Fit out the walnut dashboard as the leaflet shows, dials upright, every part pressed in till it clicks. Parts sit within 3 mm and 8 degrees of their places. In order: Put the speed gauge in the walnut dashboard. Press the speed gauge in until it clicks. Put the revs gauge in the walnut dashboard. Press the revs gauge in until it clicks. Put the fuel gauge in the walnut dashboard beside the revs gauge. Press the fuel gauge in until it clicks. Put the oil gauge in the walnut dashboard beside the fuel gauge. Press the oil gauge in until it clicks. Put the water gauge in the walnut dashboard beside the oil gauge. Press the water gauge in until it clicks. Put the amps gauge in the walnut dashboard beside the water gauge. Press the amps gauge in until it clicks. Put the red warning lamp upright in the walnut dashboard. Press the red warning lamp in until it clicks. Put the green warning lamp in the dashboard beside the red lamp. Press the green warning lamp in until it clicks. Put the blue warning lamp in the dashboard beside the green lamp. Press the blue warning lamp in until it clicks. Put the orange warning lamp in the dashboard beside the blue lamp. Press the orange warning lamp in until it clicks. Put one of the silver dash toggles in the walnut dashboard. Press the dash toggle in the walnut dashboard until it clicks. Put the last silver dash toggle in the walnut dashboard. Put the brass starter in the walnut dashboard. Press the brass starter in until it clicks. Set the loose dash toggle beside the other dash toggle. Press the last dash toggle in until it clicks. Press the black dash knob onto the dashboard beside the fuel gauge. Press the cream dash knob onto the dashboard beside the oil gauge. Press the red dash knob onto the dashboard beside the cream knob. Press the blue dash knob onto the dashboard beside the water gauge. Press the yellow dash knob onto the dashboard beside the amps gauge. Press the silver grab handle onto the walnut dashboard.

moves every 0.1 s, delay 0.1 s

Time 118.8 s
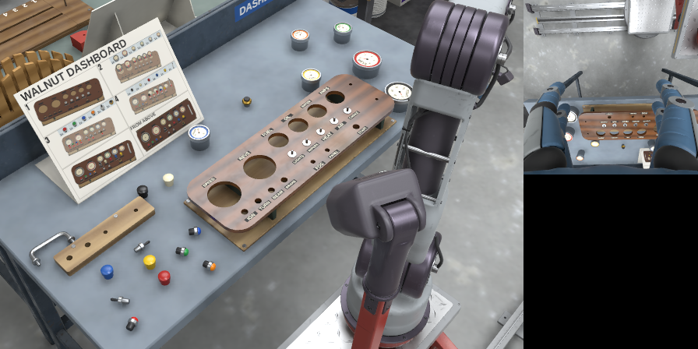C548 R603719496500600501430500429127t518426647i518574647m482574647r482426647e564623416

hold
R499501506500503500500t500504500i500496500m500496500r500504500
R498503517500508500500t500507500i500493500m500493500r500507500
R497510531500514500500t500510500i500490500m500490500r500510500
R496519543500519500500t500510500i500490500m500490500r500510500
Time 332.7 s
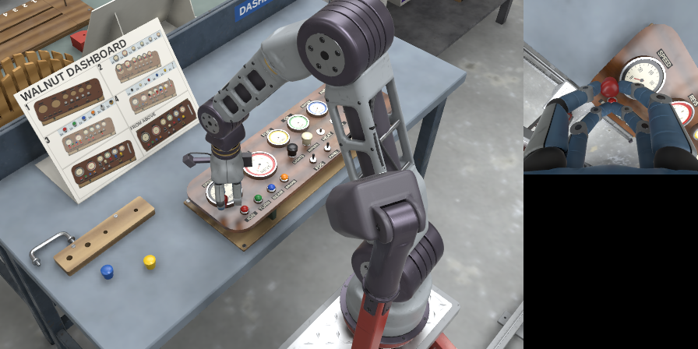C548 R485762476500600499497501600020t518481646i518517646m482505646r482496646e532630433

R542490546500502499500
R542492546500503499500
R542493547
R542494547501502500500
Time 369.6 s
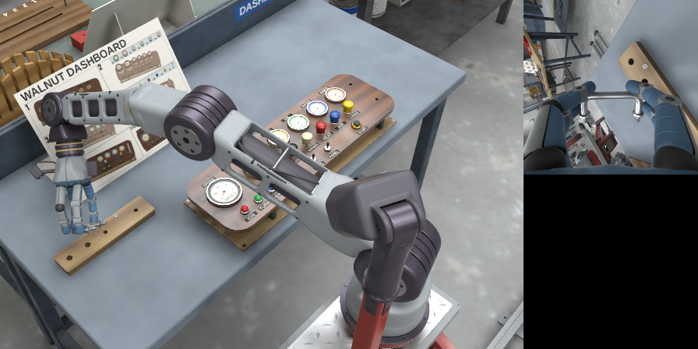C548 R402764455505564424488576563042t518471647i518529646m482556647r482445647e474690457

R535478496477495530500
R536478497480498532500
R536480498483501534500
R537480497486504536500
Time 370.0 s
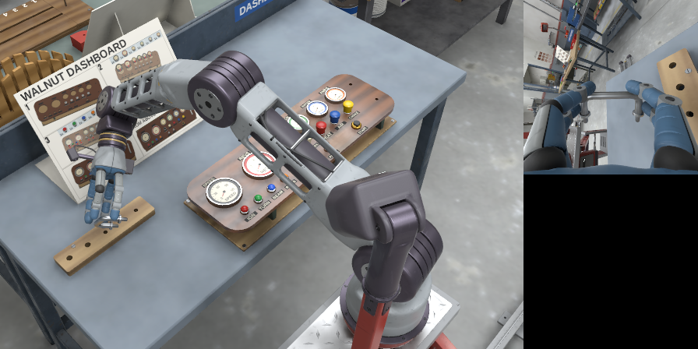C548 R417754453483537408448576540042t518471647i518529646m482556647r482445647e486676463

R537481497490508536500
R537482496494511536500
R537485496498514535500
R537486495501516534500
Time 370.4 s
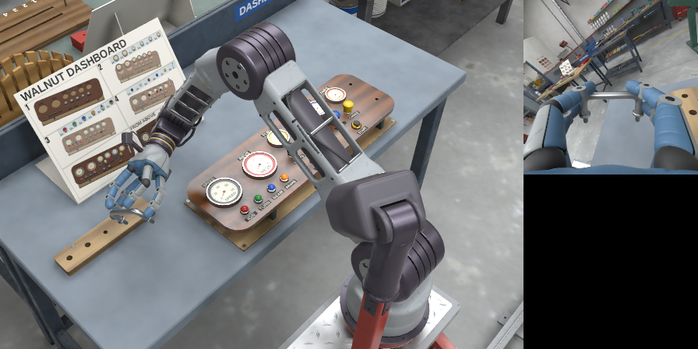C548 R432746452455511411422542545042t518471647i518529646m482556647r482445647e500664466

R536487494504518531500
R532491493506518528500
R525496494506514521500
R516500496505510513500
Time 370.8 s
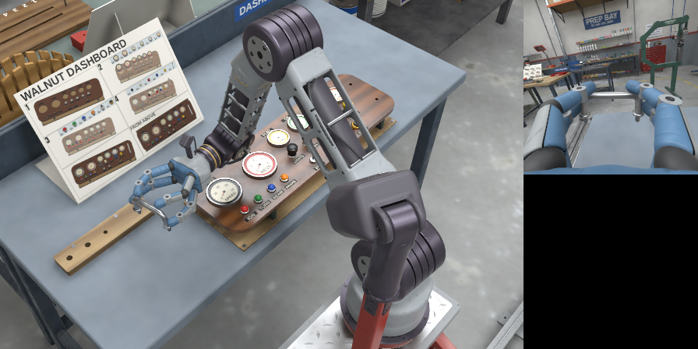C548 R445742450432495426426506567042t518471647i518529646m482556647r482445647e509658468

R508500498503505506500
hold
hold
hold
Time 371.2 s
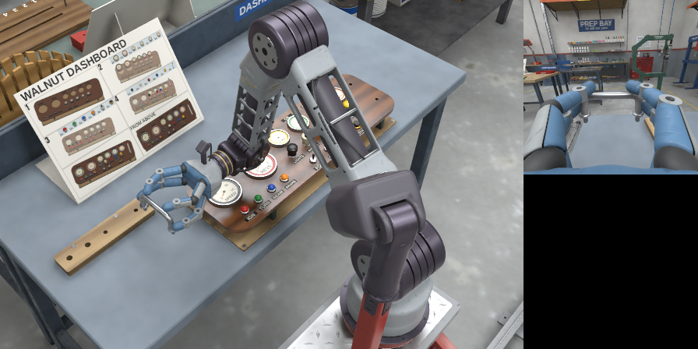C548 R447742449429493430429500571042t518471647i518529646m482556647r482445647e510658468

B500497500
B500491500
B500484500
B500478500
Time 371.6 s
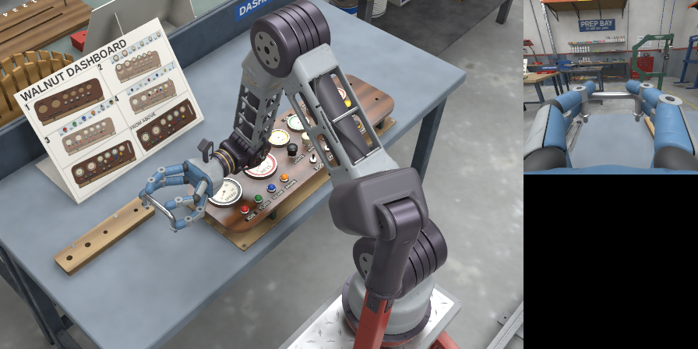C548 R449742452430493429429500571042t518471647i518529646m482556647r482445647e513658471

B500472500
B500466500
B500460500
B500455500
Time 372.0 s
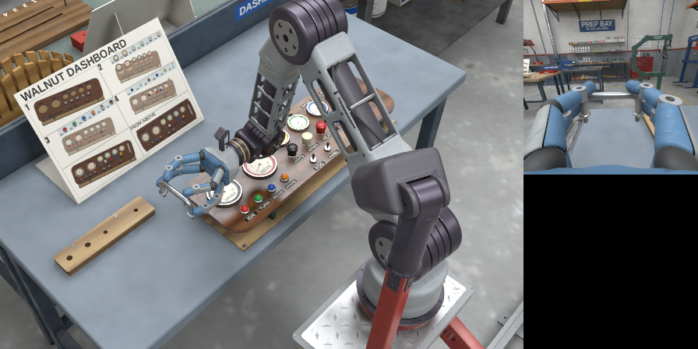C548 R459742462430493429429500571042t518471647i518529646m482556647r482445647e523658481

B500450500
B500446500
B500442500
B500438500
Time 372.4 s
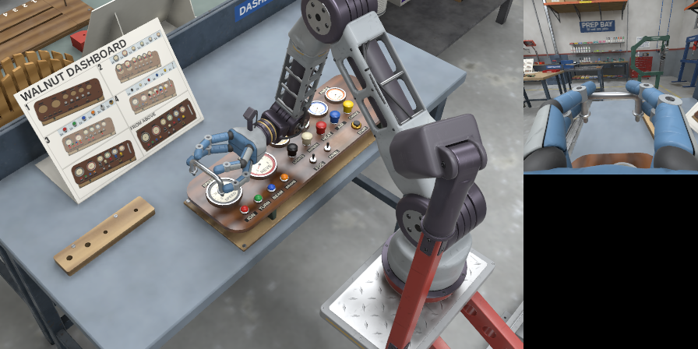C548 R475742479430493429429500571042t518471647i518529646m482556647r482445647e539658498

B501434500
B501432500
B500430500
B499428500
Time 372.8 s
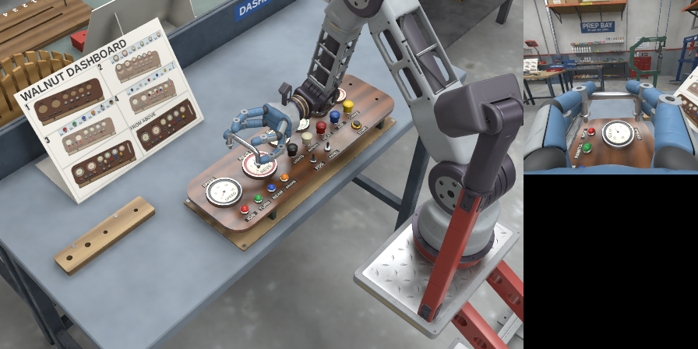C548 R496742500430493429429500571042t518471647i518529646m482556647r482445647e559658519

B500427500
B501427500
B500427500
B500428500
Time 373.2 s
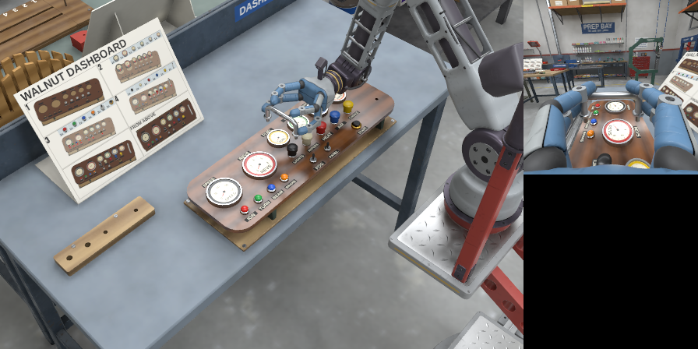C548 R518742523430493429429500571042t518471647i518529646m482556647r482445647e582658542

B500429500
B500431500
B500433500
B500437500
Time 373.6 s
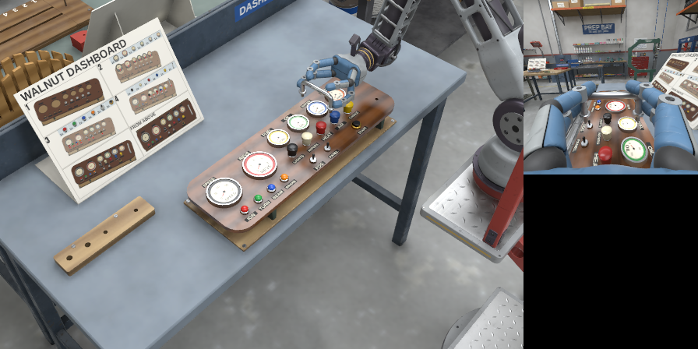C548 R539742545430493429429500571042t518471647i518529646m482556647r482445647e603658564

B500440500
B500444500
B500448500
B500453500
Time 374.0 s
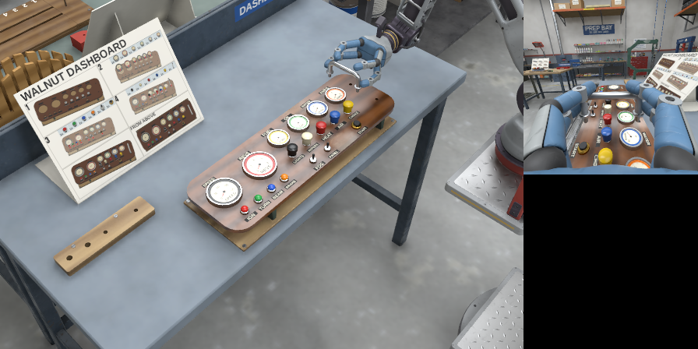C548 R556742563430493429429500571042t518471647i518529646m482556647r482445647e620658582

B500459500
B500464500
B500470500
B500475500
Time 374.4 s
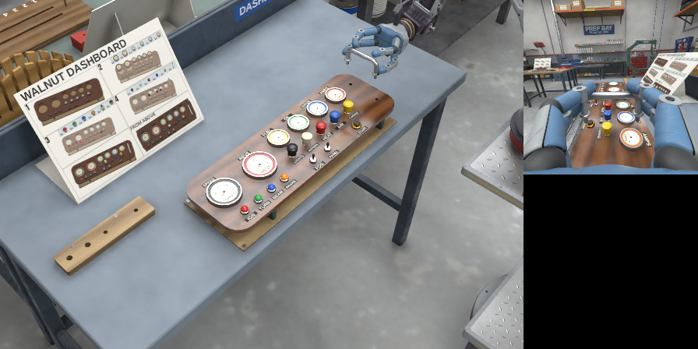C548 R568742574430493429429500571042t518471647i518529646m482556647r482445647e631658593

B500482500
B500488500
hold
hold
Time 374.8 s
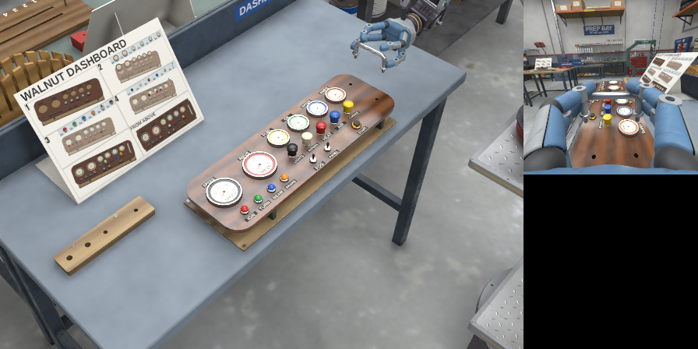C548 R572742578430493429429500571042t518471647i518529646m482556647r482445647e635658597

hold
hold
hold
R500510499
R499521498
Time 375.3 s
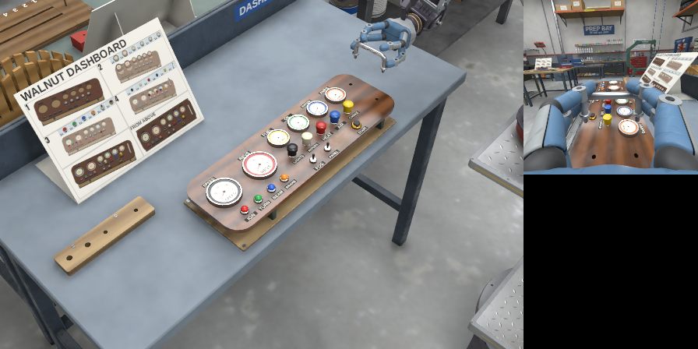C548 R571742578430493429429500571042t518471647i518529646m482556647r482445647e634659598

R499534498
R499540498
R499536499500499500500
R500524498
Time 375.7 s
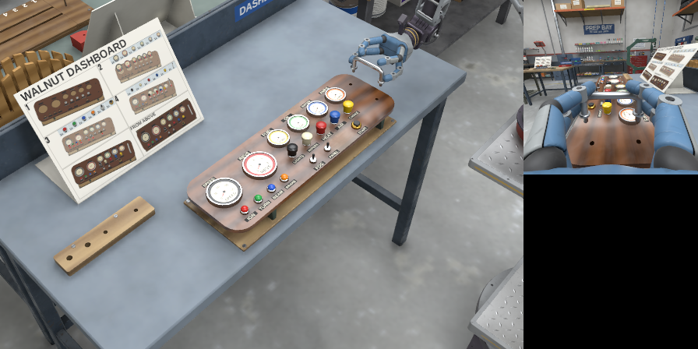C548 R571757577430493429429501570042t518471647i518529646m482556647r482445647e628672605

R500512499
R500504500
R500501500
hold
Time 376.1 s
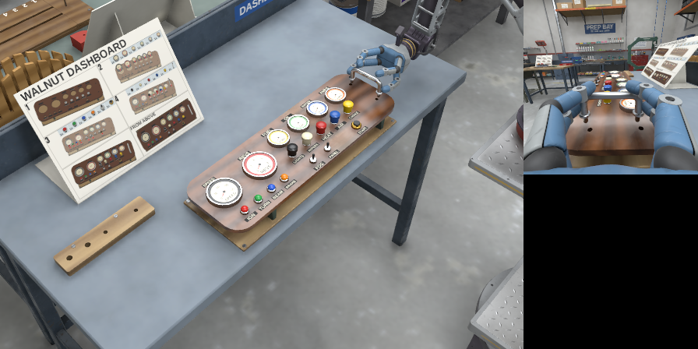C548 R571762577430493429428500570042t518471647i518529646m482556647r482445647e626674607

hold
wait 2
R500504503501501501500
R499507506502502502500
R499507505
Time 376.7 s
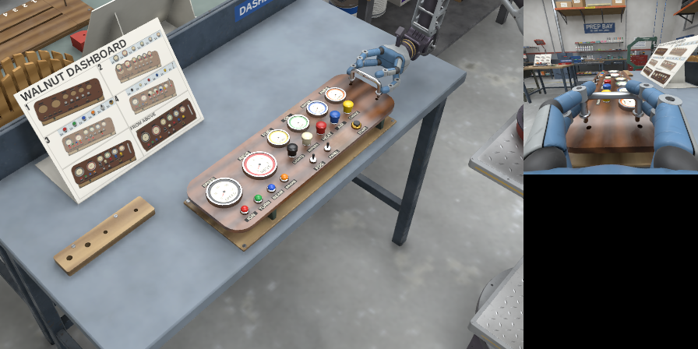C548 R571764578429493430430498571042t518471647i518529646m482556647r482445647e626676608

R500504501
R500504500
R500505500
R500506500
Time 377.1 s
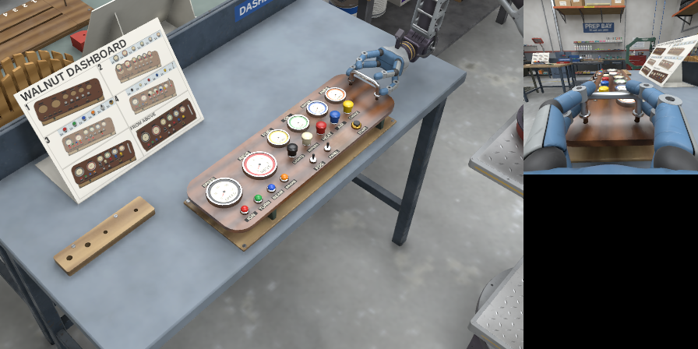C548 R571766579429493430430498571042t518471647i518529646m482556647r482445647e626678609

R500507500
R500508500
R500508500
R500508500
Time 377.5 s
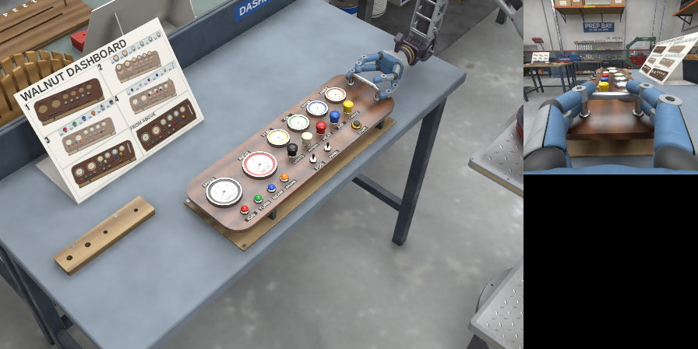C548 R571769579429493430430498571042t518471647i518529646m482556647r482445647e625681610

R500509499
R499508499
R499507499
R499507499t500498500
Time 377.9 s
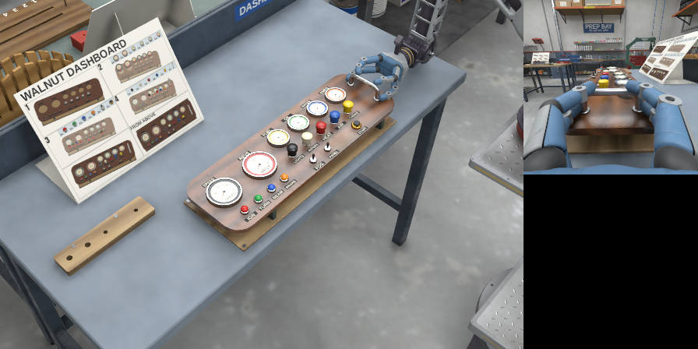C548 R571770579429492430430498571042t518471647i518529646m482555647r482445646e625682611

hold
Rt500497500
Ri500500501
Rt500499500m500487501r500513501
R499504499t500501500i500500501m500496500r500504500
R499501499i500500499m500501500r500499500
R499500499t500501500i500501499
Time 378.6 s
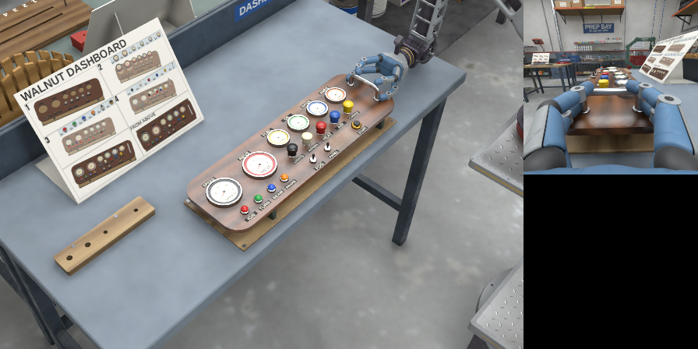C548 R571770579429493430430499571044t518469647i518529647m482556647r482444646e625682610

R499500499t500499500i500502499m500501500r500499500
R499499499t500498500i500503500m500501500
Rt500496500i500504500m500503500r500497500
Rt500491500i500509500m500507500r500493500
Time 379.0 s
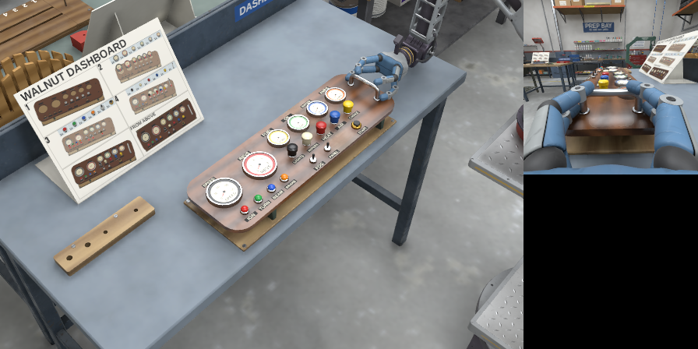C548 R571770579429493430430498571047t518469647i518531646m482558647r482442646e625681610

Rt500485500i500515500m500510500r500489500
Rt500481500i500520500m500511500r500490500
Rt500483500i500519500m500510500r500490500
Rt500486500i500516500
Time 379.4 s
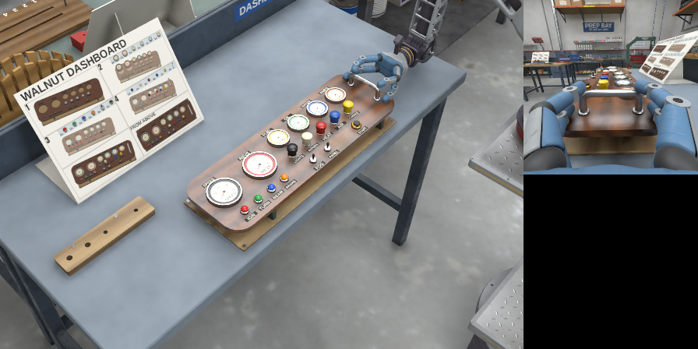C548 R571770579429493430430498571082t518451647i518548647m482570647r482431646e625681610

R500494500t500488500i500513500
R500486500t500489500i500511500
R502474502
R504463505
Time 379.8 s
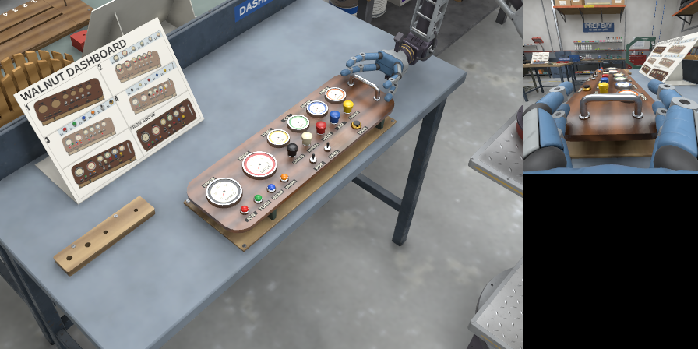C548 R571766579429493430430498571115t518435647i518565647m482574647r482426646e627676608

R507457508
R510458510
R510466510500500500500
R508476507
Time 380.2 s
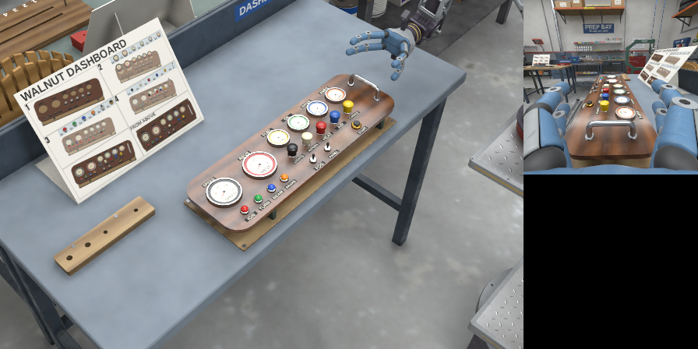C548 R574748582429494430430498571119t518433647i518567647m482574647r482426646e636661602

R504487505
R502495502
hold
R500500500
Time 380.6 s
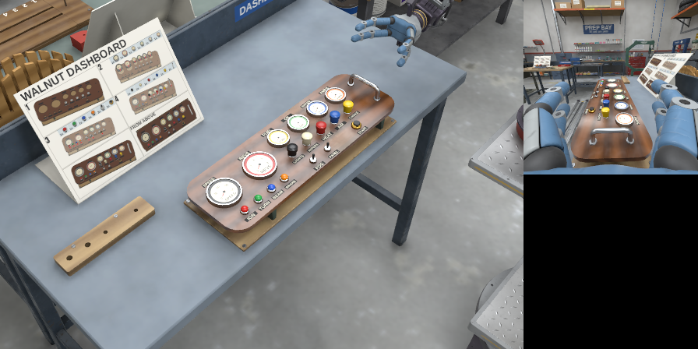C548 R576743584429494430430498571119t518433647i518567647m482574647r482426646e639659601

hold
Rr500501500
Rr500502500
Rm500499500r500503500
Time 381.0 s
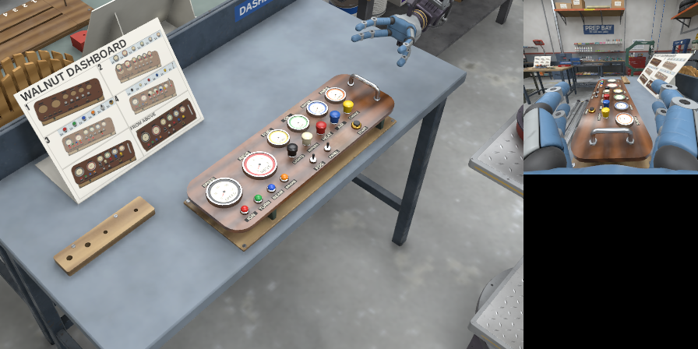C548 R576743584429493430430498571119t518433647i518567647m482574647r482427646e638659601

Rm500498500r500503500
Rm500497500r500503500
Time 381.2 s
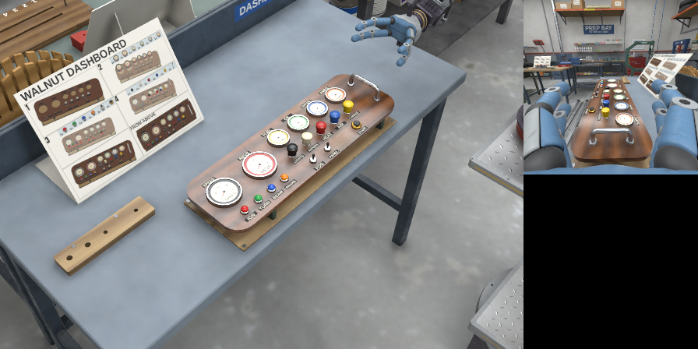C548 R576743584429493430430498571119t518433647i518567647m482573647r482429646e638659601

hold
Rm500498500r500502500
Rm500498500r500502500
Rm500497500
done
